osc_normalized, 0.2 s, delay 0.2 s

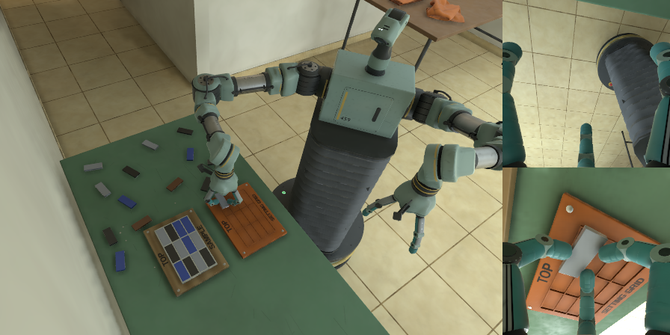R 473 -377 841, 0 0 -100, -73 68 0, 31, tips 0 -26 132, 19 13 131, -19 12 131. L 533 129 1077, 0 0 -100, 0 -100 0, 142, tips 0 82 147, 71 -41 147, -71 -41 147. Base. Camera 1123 -160 1830, -64 -13 -76, -29 95 8

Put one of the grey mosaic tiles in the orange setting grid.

[0.003, 0.004, -0.008, 0.003, 0.002, 0.007, 0.77, 0.000, 0.000, 0.000, 0.000, 0.000, 0.000, 0.000, 0.000, 0.000, 0.000, 0.000, 0.000, 0.000, 0.000, 0.000, -1.00, 0.000, 0.000, 0.000, 0.000, 0.000, 0.000, 0.000, 0.000, 0.000, 0.000, 0.000, 0.000]
